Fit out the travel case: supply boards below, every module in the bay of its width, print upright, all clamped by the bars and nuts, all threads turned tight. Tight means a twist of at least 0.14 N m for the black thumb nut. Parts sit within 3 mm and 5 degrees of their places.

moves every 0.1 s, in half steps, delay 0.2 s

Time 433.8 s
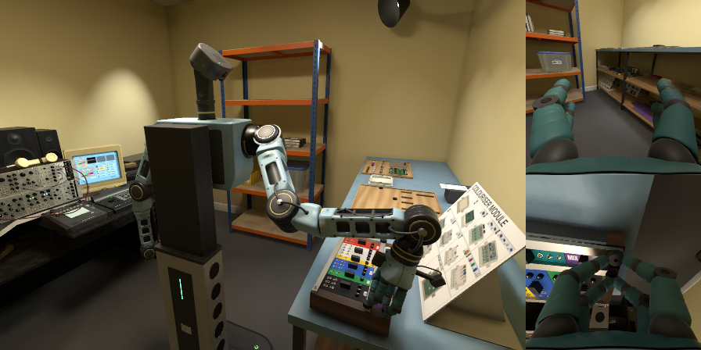C516 R568621385480597516438500422015t518488631i519519631m481506630r481494630e515576417 L407670558585490552552496414112t519566631i519434631m481434631r481566631e366600532

R519500509500644500500e492524515
R520500505500644500500i499490497e486530518
R519500501500640500500i499490497e486536525
R515500500500606500500i499490497
R507500502501560502500i499490497
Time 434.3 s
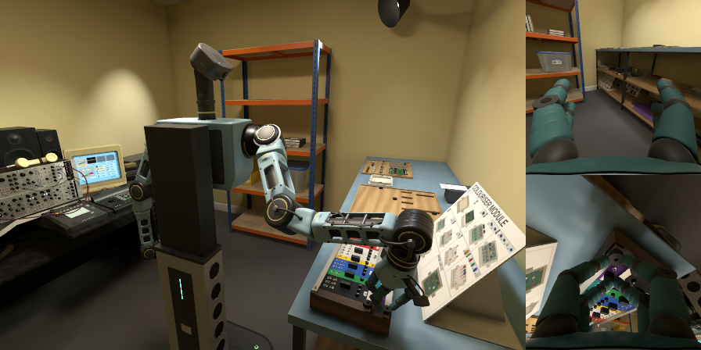C516 R572621386502597526400500505015t518488631i519519631m481506630r481494630e514582420 L408670558585490552552496414112t519566631i519434631m481434631r481566631e365600533

Ri499490497
Ri499490497
Ri499491497
Ri499491497
R499500502500496500500t500503499i499494498m500496498r500504498
R497498503500488500500t500501500i500499500m500499500r500501500
R493496504499468498500t500498500i500502500m500502500r500498500
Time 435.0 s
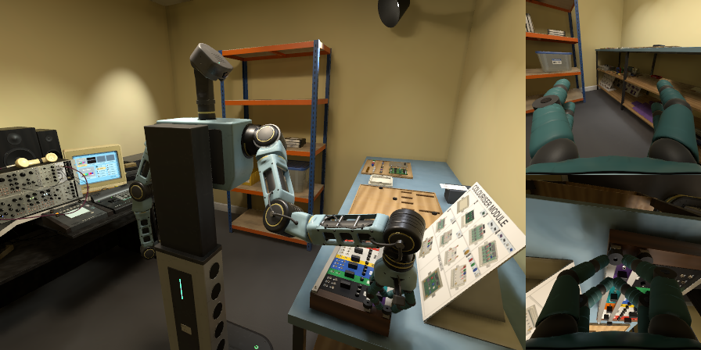C516 R573621386508596525405500532015t518487631i519519631m481506630r481494630e513584422 L408670558585490552552496414112t519566631i519434631m481434631r481566631e366600532

R488490503499428498500t500496500i500504500m500504500r500496500
R484486502500392500500t500494500i500507500m500510500r500490500
R483484498500368500500t500494500i500505500m500511500r500489500
R482486497500362500500t500497500i500499500
R483492492500360500500i500495500
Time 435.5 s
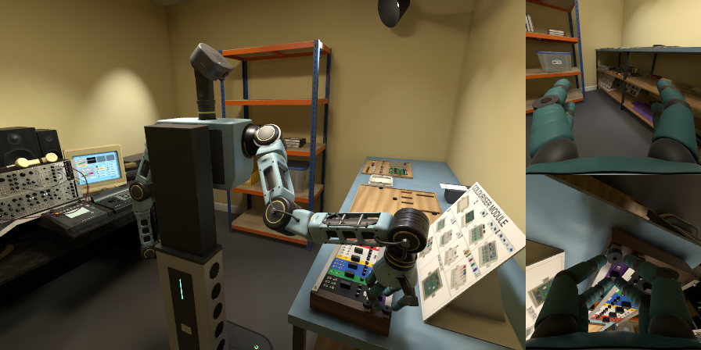C516 R570619386494597525403500477027t518481631i519524631m481514631r481486631e514579418 L408670558585490552552496414112t519566631i519434631m481434631r481566631e366600532

R487494491500360500500
R491498488500360500500
R492498488500360500500m500501500
R496498485500358500500
R498498486502358499500
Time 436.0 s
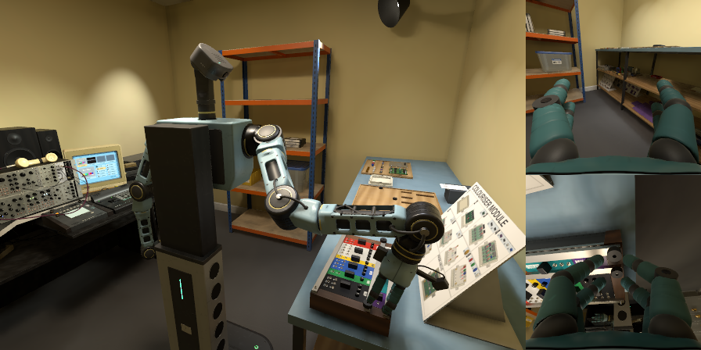C516 R567618384476597510460500408024t518480631i519520631m481519631r481481631e513571413 L408670558585490552552496414112t519566631i519434631m481434631r481566631e366600532

R503498487502358499500e469494494
R505500488502360499500e466516505
R509500489500360500500e466532513
R512498491500360500500e464536518
R515498494500360500500e462536521
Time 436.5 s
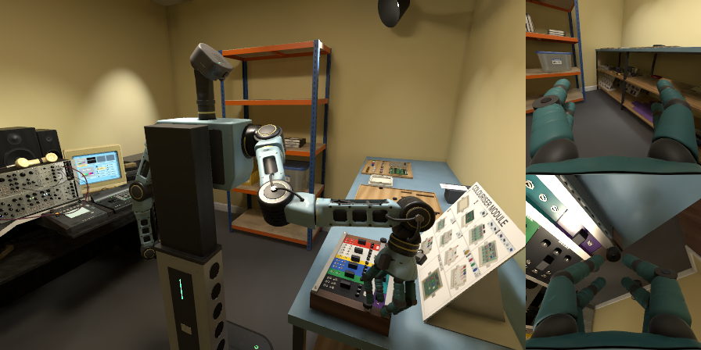C516 R568618380480597485560500420023t518480631i519519631m481519631r481481631e506570413 L408670558585490552552496414112t519566631i519434631m481434631r481566631e365600533

R515498496500360500500e463538525
R516500500500360500500e466538526
R517500502498360501500e471538529
R516500506498358499500e473532524
R515500510499358498500e479524520
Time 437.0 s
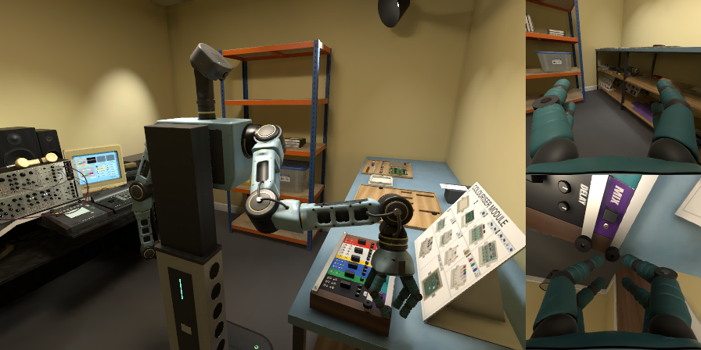C516 R571618378503597476599500510023t518480631i519519631m481520631r481481631e499578418 L408670558585490552552496414112t519566631i519434631m481434631r481566631e366600532

R512500513500358500500e482510509
R508498514500360500500e491504505
R507500517499358498500e495492495
R503500518499358498500e507494496
R501504518499358498500e516488489
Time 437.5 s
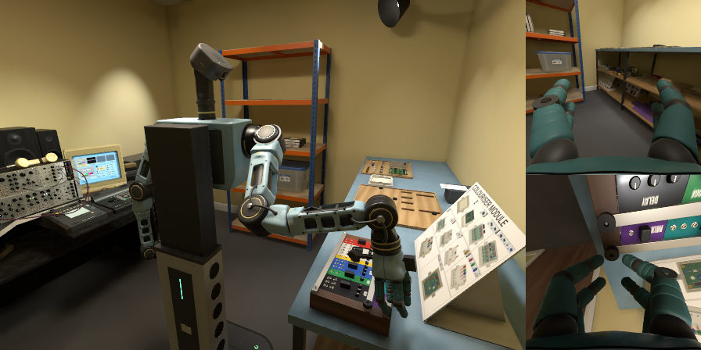C516 R575618381524597493532499595023t518480631i519519631m481520631r481481631e496581420 L408670558585490552552496414112t519566631i519434631m481434631r481566631e366600533

R497508518499360498500e520480484
R495512518499360498500e523470477
R494510514499376498500e523470477
R494506510499418498500
hold
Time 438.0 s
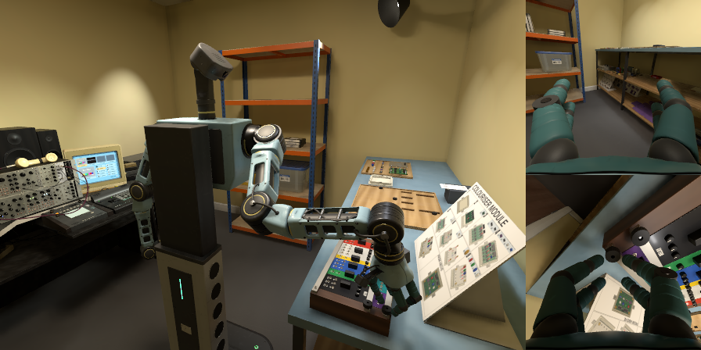C516 R574620384521597516443499582023t518480631i519519631m481520631r481481631e500576416 L408670558585490552552496414112t519566631i519434631m481434631r481566631e366600532

hold
hold
hold
R501502502500506500500t500504500i500496500m500497500r500502500
R502502501500512500500t500505500i500495500m500496500r500504500
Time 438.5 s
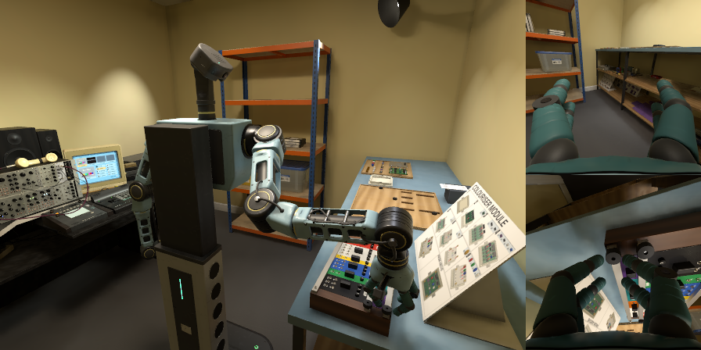C516 R574621385517596520424500564023t518480631i519519631m481519631r481481631e500575415 L408670558585490552552496414112t519566631i519434631m481434631r481566631e365600533

R502502499498522501500t500505500i500495500
R504500499498534501500t500501500i500499500m500496501r500504501
R505500495500568500500t500503499i500494498m500497499r500503499
R506500492500602500500t500506497i500490496m500493497r500507497
R505500488500626500500t500509496i500487494m500490495r500509495e483536528
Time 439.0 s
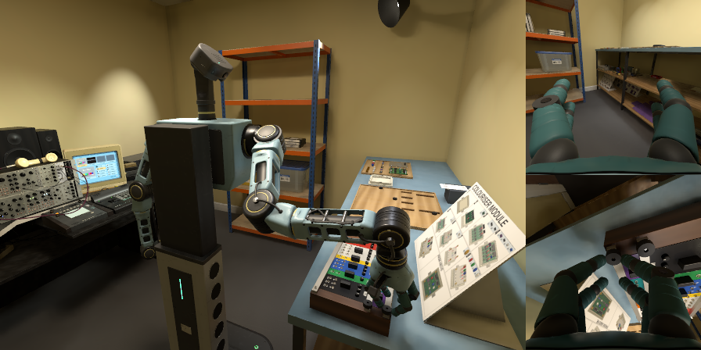C516 R574621385521597516438500579017t518483631i519517631m481515631r481485631e499577416 L408670558585490552552496414112t519566631i519434631m481434631r481566631e365600533

R505500486500636500500i500486495m500491496r500509496e490540532
R500500485500638500500e500538531
R496498487500640500500r500503499e508536529
R492498488500640500500e518534528
R491498490500640500500i500488495m500498499e530532525
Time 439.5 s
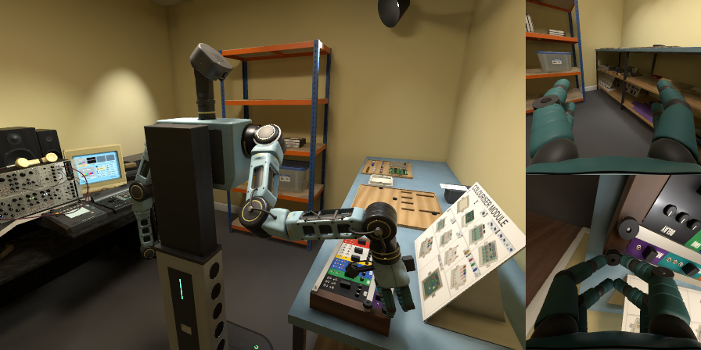C516 R575621380524597490540500592014t518484631i519515631m481507627r481493627e497584423 L408670558585490552552496414112t519566631i519434631m481434631r481566631e366600532

R488498493500640500500e540530524
R486498495500640500500e550526524
R485498498501640502500
R484498502501640502500
R485498506499640502500
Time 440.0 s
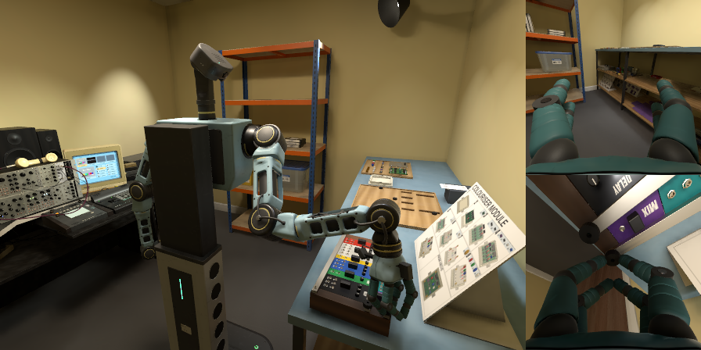C516 R572621378507597476597499523014t518484631i519515631m481507627r481493627e505591428 L408670558585490552552496414112t519566631i519434631m481434631r481566631e366600532

R484498509499640502500
R487498514501638502500e550488494
R490498515501638502500e513452451
R492498517501638502500e490426426
R493496519501640502500e487422429
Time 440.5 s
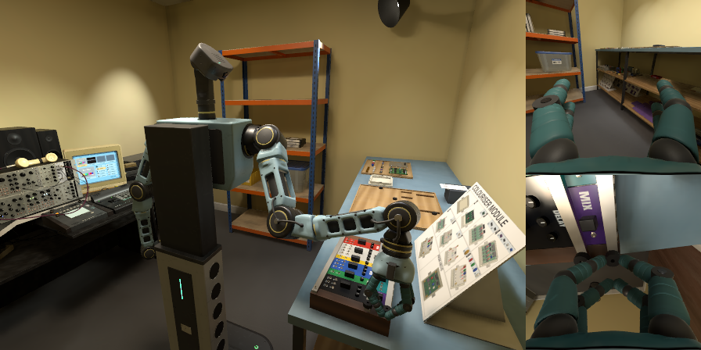C516 R568621379482597482571500429014t518484631i519515630m481507627r481493627e516590428 L408670558585490552552496414112t519566631i519434631m481434631r481566631e366600533

R497496519500640500500e496434449
R501498520500640500500e503454466
R506498521500640500500e505470480
R508498521500640500500e504486491
R515498517499640498500e502500501
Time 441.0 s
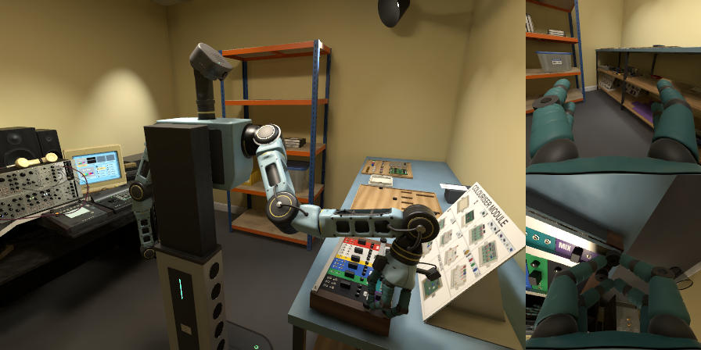C516 R567621383475597509466500406014t517485630i519516631m481507627r481493627e515577417 L407671558585490552552496414112t519566631i519434631m481434631r481566631e365600533

R514498515499640498500e499514511
R516498512499640498500i499486494e494522514
R517498508500640500500t501507498i499486495e493530519
R518498505500638500500i499486494e492538525
R518498503500630500500i499486494
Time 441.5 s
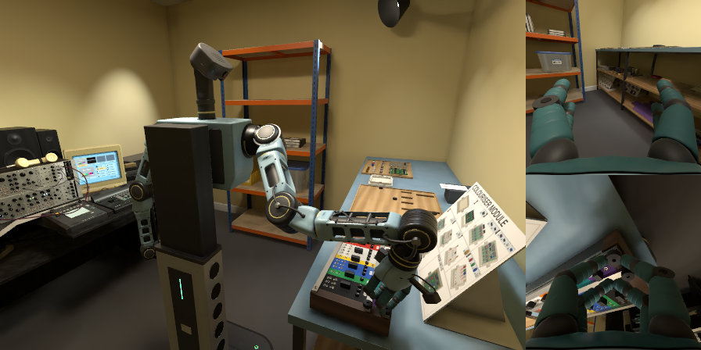C516 R570621386495597526402500481014t518485630i519516631m481507627r481493627e515580419 L408670558585490552552496414112t519566631i519434631m481434631r481566631e366600532

R513498501500594500500i499486494
Ri499485494
Ri499486494
Ri499486494
Ri499486494
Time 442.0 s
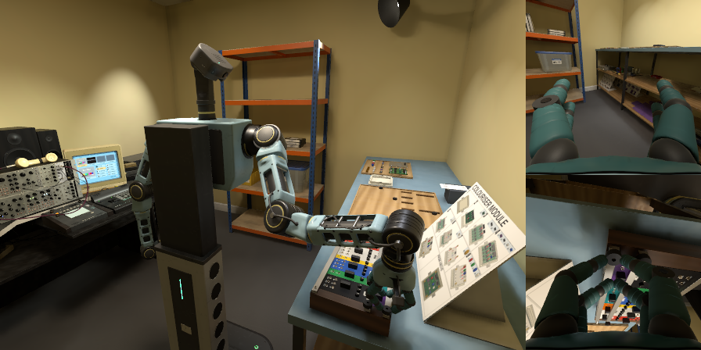C516 R572621386508596525405500531014t519485630i519516631m481507627r481493627e514585423 L408670558585490552552496414112t519566631i519434631m481434631r481566631e365600533

Rt500505498i499488496m500499500r500500501
R501498502500496500500t500503499i499494498m500499500r500500501
R499496502500488500500t500501500i500500499m500500499r500501500
R495492504500462500500t500498500i500502500m500502500r500498499
R490488503500420500500t500497500i500503500m500503500r500497499
R486486502499386498500
R483484498499366498500i500501500
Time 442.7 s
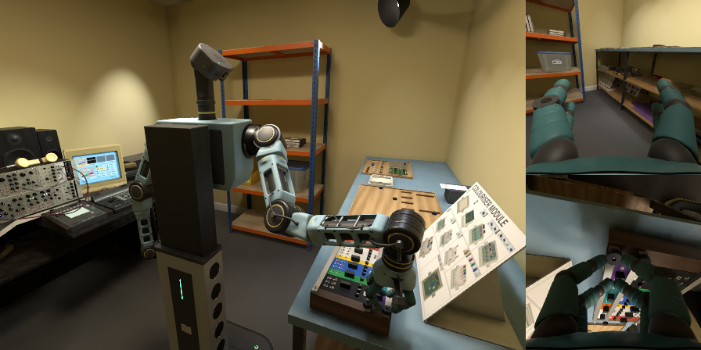C516 R572620386503596526401500512019t519483631i519519631m481508627r481491627e514583422 L408670558585490552552496414112t519566631i519434631m481434631r481566631e365600533

R482488495500360500500m500503501r500498501e497448466
R485492492500360500500t500499500i500499500m500506502r500495502
R487496489500360500500m500507503r500493503
R491498488500360500500m500507503r500493503
R492498488500360500500t500499500i500501500r500495502
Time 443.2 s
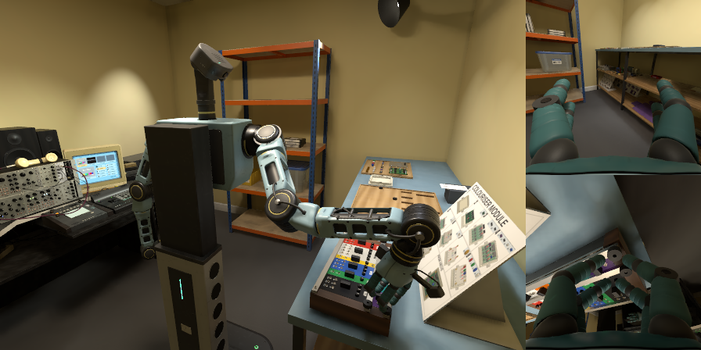C516 R568619385482597518429500429022t519482631i519519631m481513629r481487628e514573415 L408670558585490552552496414112t519566631i519434631m481434631r481566631e366600532

R496498487502358499500i500501500m500503501r500497501
R500498485502358499500
R505498486502360499500e468496496
R507498488502360499500m500501500r500499500e467518507
R511500489500360500500e465538518
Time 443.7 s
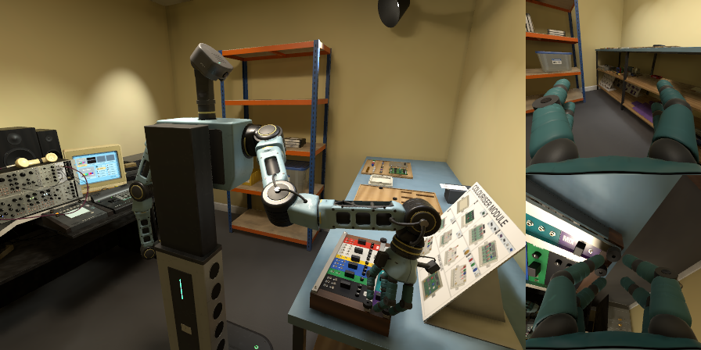C516 R567618381475597493526500403023t519480631i519520631m481519631r481482631e509568412 L408670558585490552552496414112t519566631i519434631m481434631r481566631e366600532

R512498491500360500500e465542522
R515500494500360500500e463542525
R516498498500360500500e461540525
R516500500498358501500e463534523
R516500504498358499500e467532524
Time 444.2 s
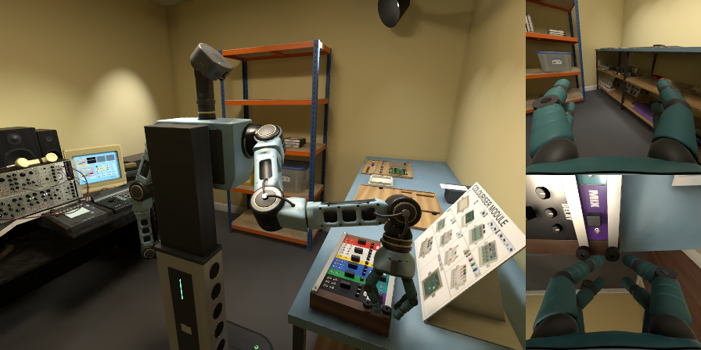C516 R570618378496597476599500483023t519480631i519520631m481519631r481481631e501576416 L408670558585490552552496414112t519566631i519434631m481434631r481566631e366600532

R514500506499358498500e473526522
R513500511500360500500e481522520
R512500513500360500500e486508508
R511498516498360499500e495504504
R507498517499358498500e498492494
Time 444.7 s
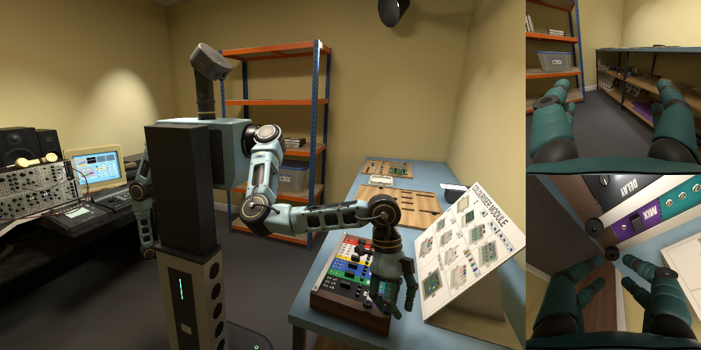C516 R574618379519597484564499576023t519480631i519520631m481519631r481481631e496581420 L408670558585490552552496414112t519566631i519434631m481434631r481566631e366600532

R503500518499358498500e508490492
R499506519499358498500e518488489
R497510518499358498500e523482485
R495512518499358498500e527474478
R494510514500384500500e523472479
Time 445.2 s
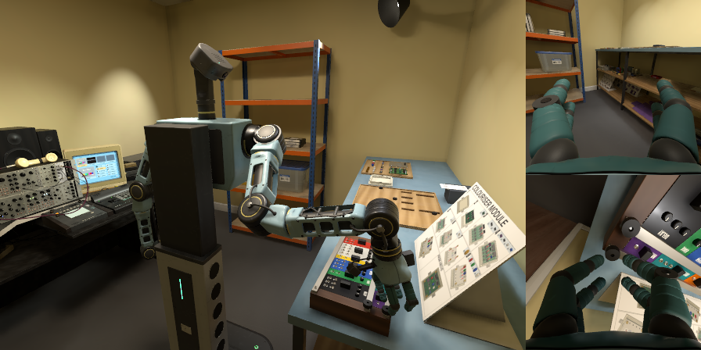C516 R575619383524597509466499594023t519480631i519520631m481519631r481481631e498579418 L408670558585490552552496414112t519566631i519434631m481434631r481566631e366600532

R494504510500428500500
hold
R499498502
hold
hold
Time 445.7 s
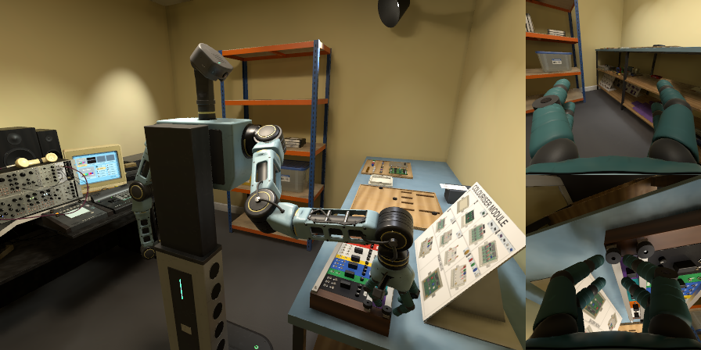C516 R574621385517596521423499564023t519480631i519520631m481519631r481481631e501575415 L408670558585490552552496414112t519566631i519434631m481434631r481566631e365600533

R501502502500506500500t500504500i500495500m500495500r500504500
R502504501500512500500
R502502499500522500500t500504500
R504500499498534501500t500501500r500501500
R505500495498568501500t500503498i500493497m500495497r500505498
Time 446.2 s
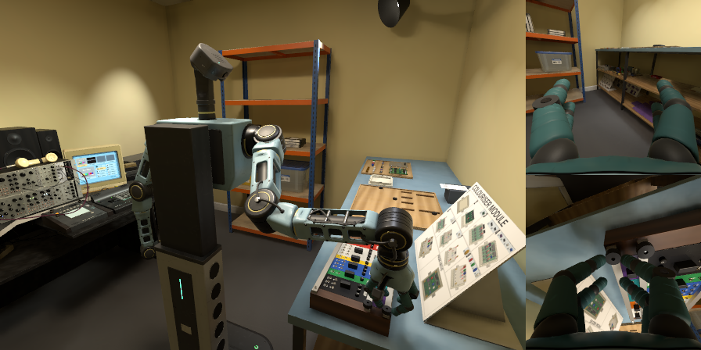C516 R574621385518596519429499571018t519483631i519517631m481515631r481484631e501576416 L408670558585490552552496414112t519566631i519434631m481434631r481566631e365600533

R506500492498602501500t500507497i500488495m500490496r500510496
R505500486500626500500t500508497i500488495m500490496r500510496e481540530
R503498487499636498500m500492497r500508497e491542534
R500500485500638500500t500509497i500487495m500495498r500505498e499542534
R496500487500640500500e508536531
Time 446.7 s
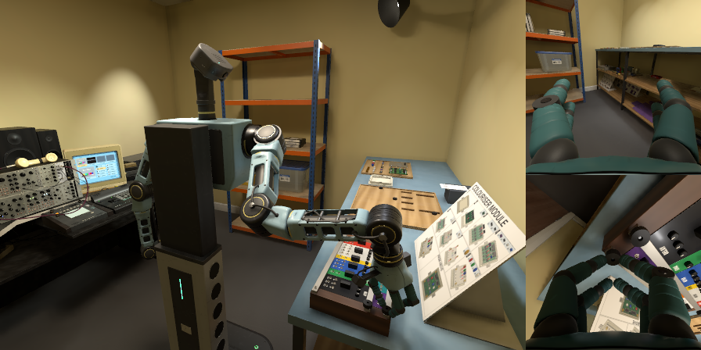C516 R575621382526597500500500600015t518484630i519515630m481506627r481493627e497582420 L408670558585490552552496414112t519566631i519434631m481434631r481566631e365600533

R492498488500640500500e518534528
R491498490500640500500e528532527
R488498493500640500500e540530524
R486498495500640500500e550526524
R485498498499640502500
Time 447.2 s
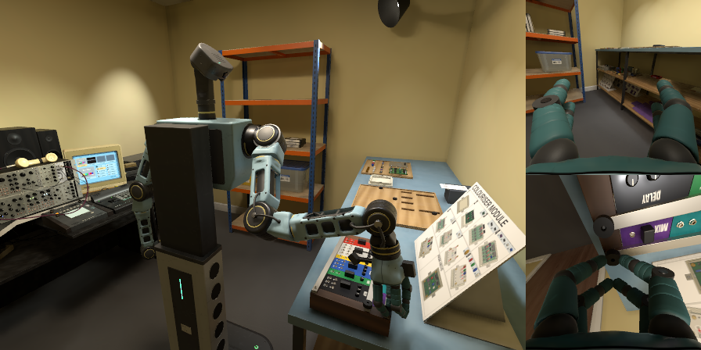C516 R573621378516597480580499560014t518484630i519515630m481506627r481493627e501589426 L408670558585490552552496414112t519566631i519434631m481434631r481566631e366600533

R484498502499640502500
R485498506499640502500
R486498508501638502500
R489498511500632500500e551488498
R492498515500626500500e511456456
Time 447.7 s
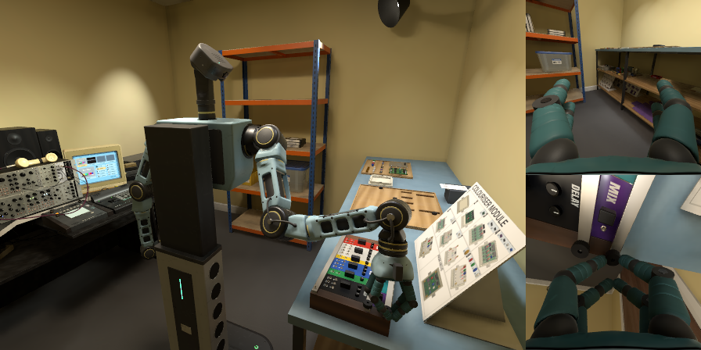C516 R569621378491597476593500463014t518484630i519515630m481506627r481493627e514592431 L408670558585490552552496414112t519566631i519434631m481434631r481566631e366600533

R492498517501628502500e484430428
R493498519501632502500e484422426
R495498520502638501500e495432443
R500498521500638500500e502448462
R503498520500640500500e504466476
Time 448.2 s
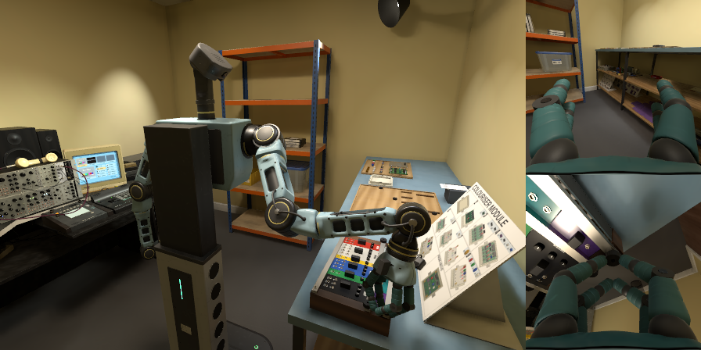C516 R567621381475597494523500403014t518485630i519515630m481506627r481493627e515581420 L407670558585490552552496414112t519566631i519434631m481434631r481566631e366600532

R507498519500640500500e505482488
R511498518500640500500e504498499
R512498515500640500500e500510508
R516498512500638500500e495520514
R517498510499638498500e493528519
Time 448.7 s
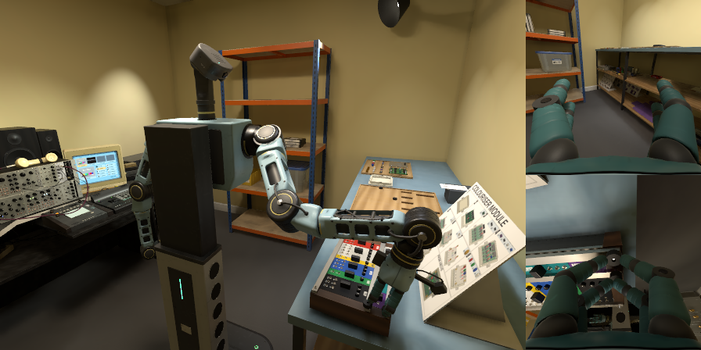C516 R568621385482596519428500431014t518485630i519516631m481506627r481493627e516577417 L407670558585490552552496414112t519566631i519434631m481434631r481566631e365600533

R519498507500638500500t501507498i499486495e490536525
R518498503500638500500i499486495
R515498500500608500500i499486495
R508498500500564500500i499485495
Ri499485495
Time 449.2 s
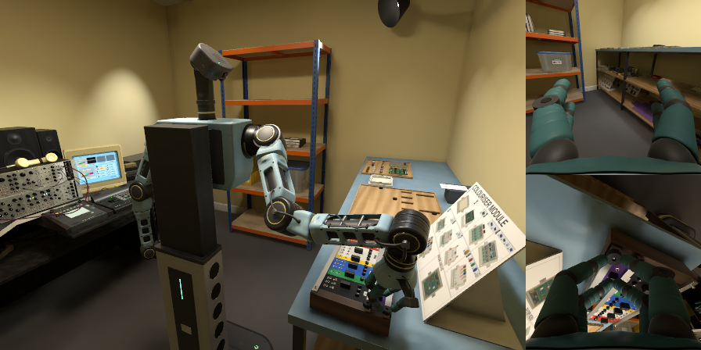C516 R572621386505596526402500521015t519485630i519516631m481506627r481493627e514584423 L408670558585490552552496414112t519566631i519434631m481434631r481566631e365600533

R501500502i499485495
Rt500505498i499489496m500499500r500501500
Rt500502499i499493497m500503501r500497501
R501498502500496500500t500501499i499496498m500502501r500498501
R499498502500490500500t500501500i500499500m500500499r500501500
R497494503500472500500t500499500i500501500m500500499r500500499
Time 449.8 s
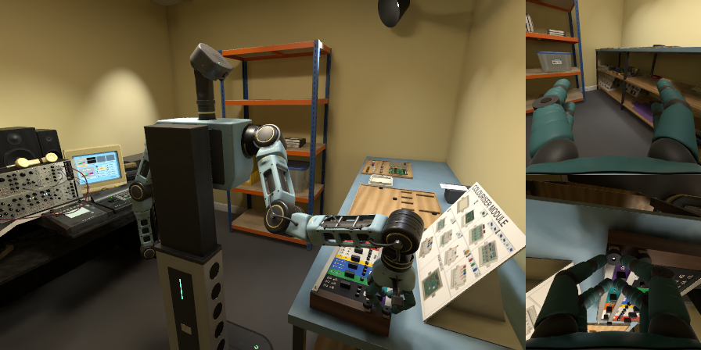C516 R572621386508596525405500531016t519484630i519517631m481508628r481491628e514585423 L408670558585490552552496414112t519566631i519434631m481434631r481566631e365600533

R492490502500432500500t500497500i500503500m500502500r500498500
R488486501499394498500r500497500
R485484500499370498500
R482486497500362500500m500503500r500498500e497450466
R484490494500360500500m500506502r500495502e495452468
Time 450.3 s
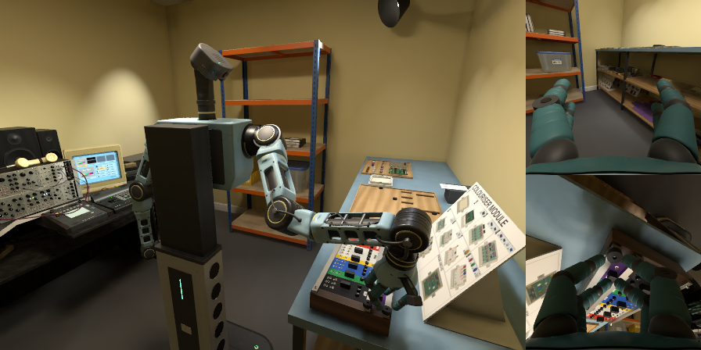C516 R570619386495597526402500480022t519481630i519520631m481509628r481490628e515580419 L408670558585490552552496414112t519566631i519434631m481434631r481566631e366600533

R485496492500360500500m500508502r500494502
R489498489500360500500m500507502r500493502
R492498486500360500500t500499501m500505502r500495502
R496498485502360499500m500503501
R498498486502358499500m500502501r500498501
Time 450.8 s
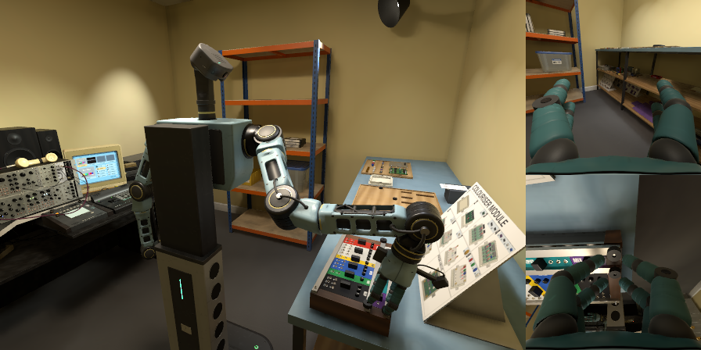C516 R567618383475597505478500403023t519481631i519520631m481518630r481482630e513571414 L408670558585490552552496414112t519566631i519434631m481434631r481566631e365600533

R503498487502358499500e469488492
R505498488502358499500e466508503
R509498489500360500500e467532515
R512500491500360500500m500501500e464542520
R515500494500360500500e463544525
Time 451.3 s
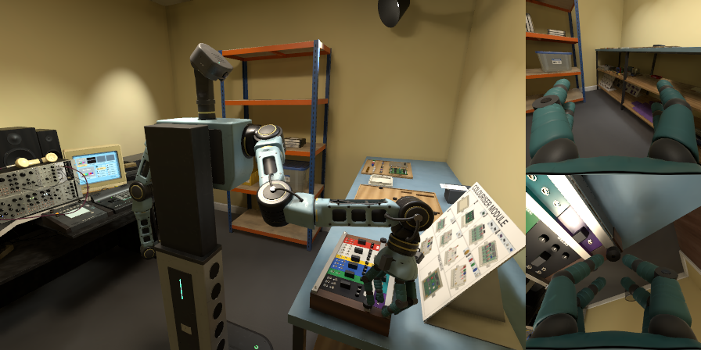C516 R568618379481597484566500425023t519480631i519520631m481519631r481481631e506570413 L408670558585490552552496414112t519566631i519434631m481434631r481566631e366600532

R515500496500360500500e463540525
R516498500500360500500e463532523
R517500502499358498500e465530522
R516498506498358499500e471528523
R515500510498358499500e479528522
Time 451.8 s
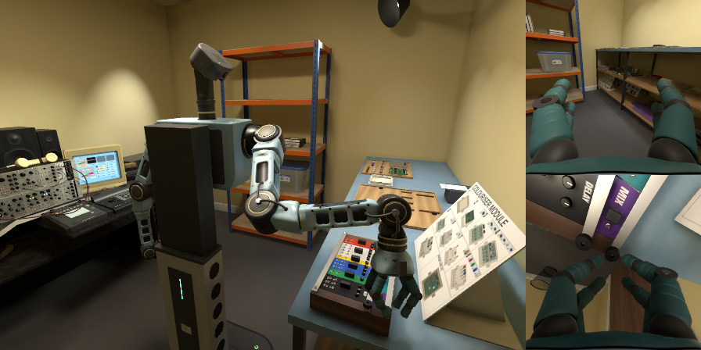C516 R572618378505597476598500518023t519480631i519520631m481520631r481481631e499578417 L408670558585490552552496414112t519566631i519434631m481434631r481566631e366600533

R512500513498360501500e482512511
R510500514500360500500e493508506
R506500515500358500500e497494497
R505500517499358498500e504488491
R501504518499358498500e514488490
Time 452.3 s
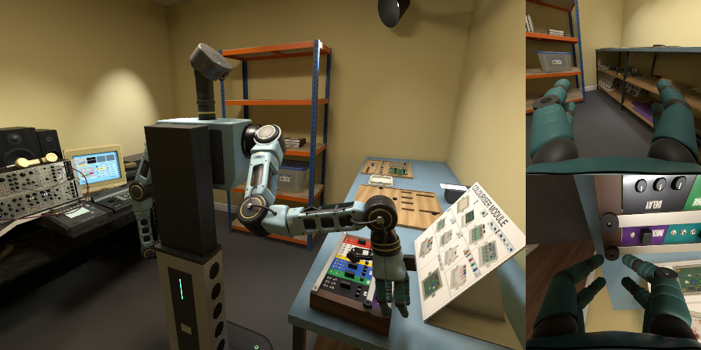C516 R575619381525597495524499597023t519480631i519520631m481520631r481481631e496581420 L407670558585490552552496414112t519566631i519434631m481434631r481566631e365600533

R497506519499360498500e521484486
R495510518499360498500e526478482
R494510516499372498500e525472479
R494508510500414500500
R495504505500456500500
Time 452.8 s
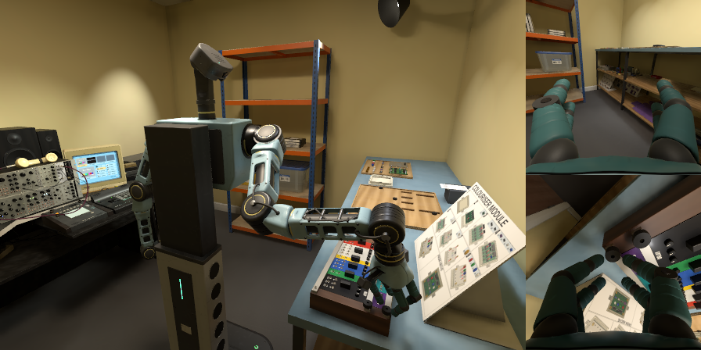C516 R574620385519596518431500573023t519480631i519520631m481520631r481481631e500577417 L408670558585490552552496414112t519566631i519434631m481434631r481566631e366600532

hold
R499498502
hold
Rt500503500i500498500m500498500r500502500
R501500502500506500500t500506500i500495500m500495500r500505500
R502502501500512500500
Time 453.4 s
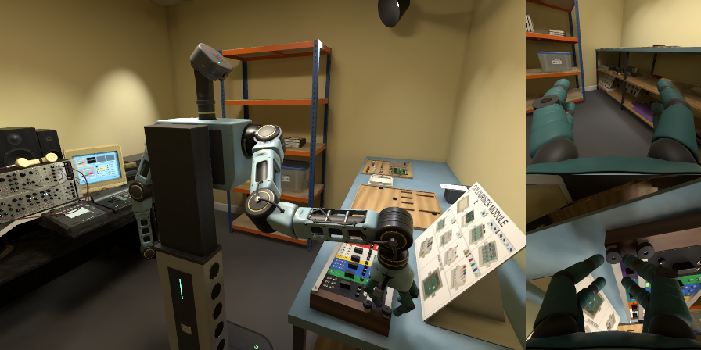C516 R574621385517596520423500564023t519480631i519520631m481520631r481481631e501575415 L408670558585490552552496414112t519566631i519434631m481434631r481566631e365600533

R502504499500520500500t500501500i500499500m500499500r500501500
R502502499500528500500t500504498i500494498m500496498r500504498
R503502497500556500500t500507496i500489495m500491496r500509496
R506500492500594500500t500510496i500486494m500488495r500512495
R505500488500624500500e481538530
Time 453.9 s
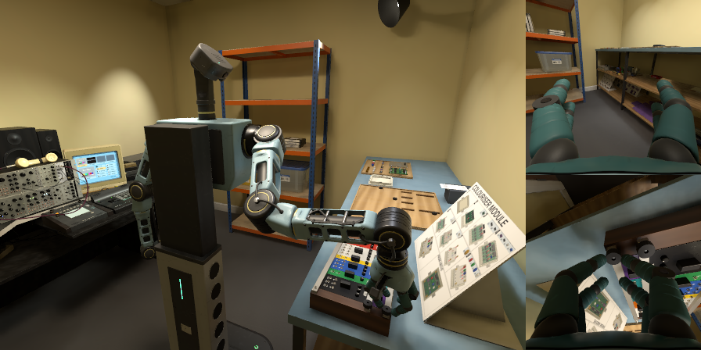C516 R574621385520596517436500577016t519484631i519517631m481513629r481487630e500577416 L408670558585490552552496414112t519566631i519434631m481434631r481566631e365600533

R502500485500640500500e488542532
R498500486500644500500i500488496m500497499r500503499e497542534
R496498487501644502500e507538531
R492498488501644502500e519536530
R489500491500644500500e531534529
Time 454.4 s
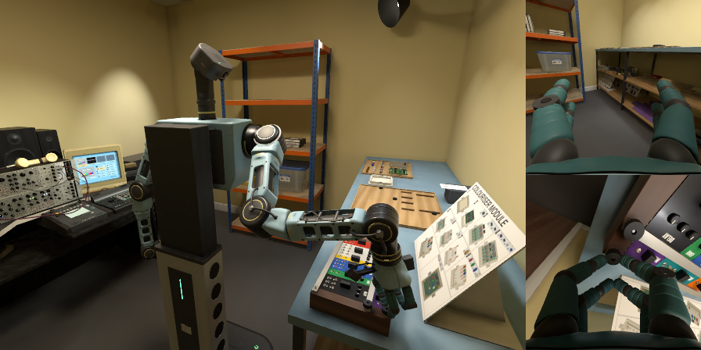C516 R575621381525597493528499596015t519484631i519516630m481507627r481494627e497585423 L408670558585490552552496414112t519566631i519434631m481434631r481566631e366600532

R488500493498646501500e538532527
R484498496498646501500e551528525
R485498500501646502500
R484498502501644502500
R489498505501610502500
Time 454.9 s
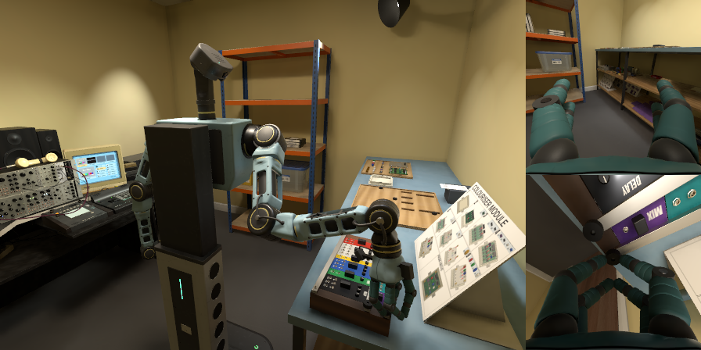C516 R572621377506597475597499522015t518484631i519516630m481507627r481494627e506591428 L408670558585490552552496414112t519566631i519434631m481434631r481566631e365600533

R493498506498564501500
R500498506498526501500
hold
hold
hold
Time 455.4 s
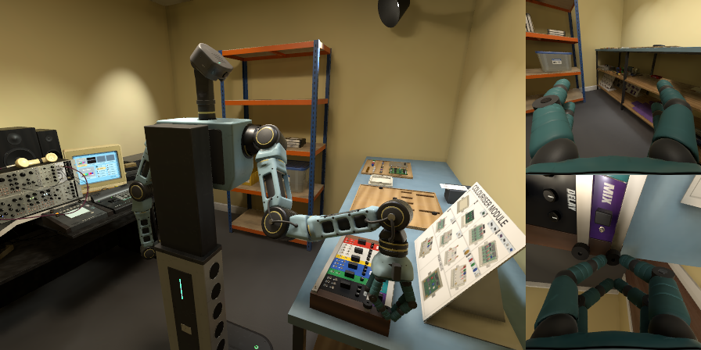C516 R569621378494597475596499473015t518484631i519515630m481507627r481494627e512592431 L408670558585490552552496414112t519566631i519434631m481434631r481566631e366600533

R503500503t500507498i500492497m500498499r500502499
Rt500502500i500498500m500499500r500501500
R503502503501490502500t500498500i500502500m500502500r500498500
R505502503501480502500t500497500i500504500m500504500r500496500
R507502502500456500500m500503500r500497500
R509500502500438500500i500502500
R506498500499446498500i500499500
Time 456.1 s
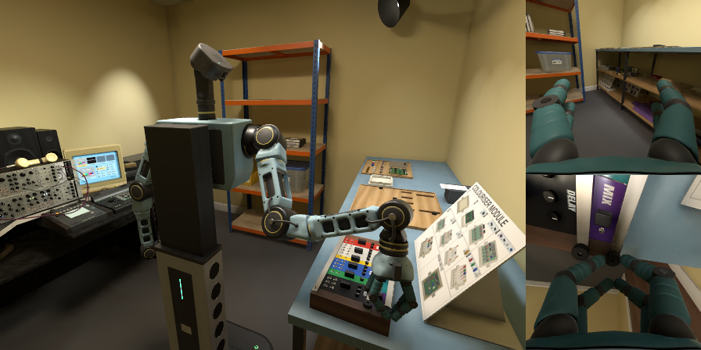C516 R570622378495597475599500483021t518481631i519518631m481510627r481491628e511592430 L408670558585490552552496414112t519566631i519434631m481434631r481566631e366600533

R502500501500468500500i500499500
hold
R501500502
Rm500504501r500495501
hold
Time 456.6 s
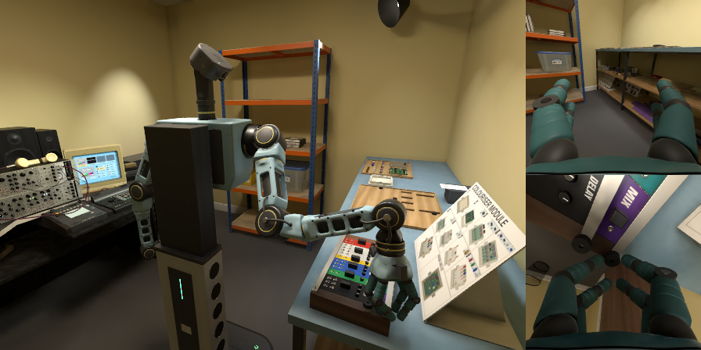C516 R571622378502597474600500507022t518480631i519518631m481510628r481490628e508592429 L408670558585490552552496414112t519566631i519434631m481434631r481566631e366600533

Rt500506499i500496500m500502503r500498503
Rt500506500m500501503r500499503
Rt500501499
Rt500499500i500501500m500498501r500502501
Rt500509497i500489496m500490496r500510496
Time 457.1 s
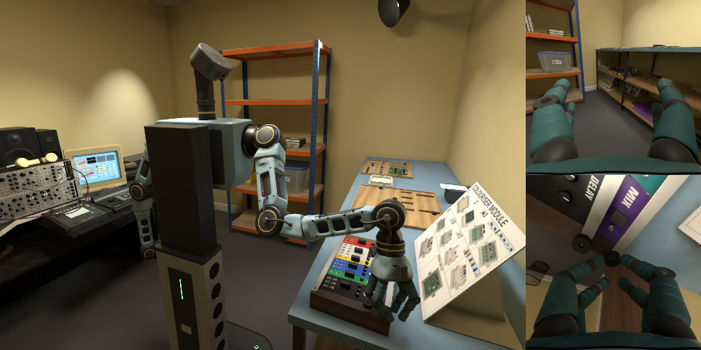C516 R571622378502597474600500507018t518482631i519516631m481514631r481486631e508591429 L408670558585490552552496414112t519566631i519434631m481434631r481566631e366600533

Rt500518493i500477489m500479489r500521489
Rt500524489i500468482m500472482r500528482
Rm500478486r500522486
R501498502500504500500r500522486
R499496502500512500500
